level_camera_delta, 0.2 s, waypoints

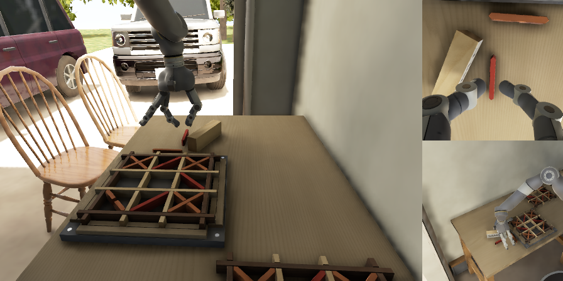R -104 316 800, 5 100 -1, -99 6 9, 18, tips 0 -22 176, 30 123 159, 0 19 179, -30 124 157. Base. Camera 396, -1 44 90, 100 3 0

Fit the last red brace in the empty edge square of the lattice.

R503513503501500499501t500499500i500502498m500501500r500500500 B499500500
